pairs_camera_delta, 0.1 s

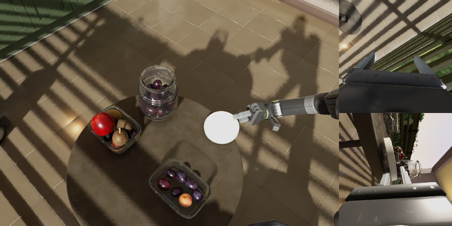R 277 25 1084, -96 22 -17, 3 -55 -83, 26. L -55 722 527, -2 56 83, 16 82 -55, 110. Camera 950, 2 -56 -83

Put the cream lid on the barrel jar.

R: position x=+2 y=+9 z=+15 rotation rx=+0.0 ry=+0.1 rz=+0.0 | L: position x=+0 y=+0 z=+0 rotation rx=+0.0 ry=+0.0 rz=+0.0
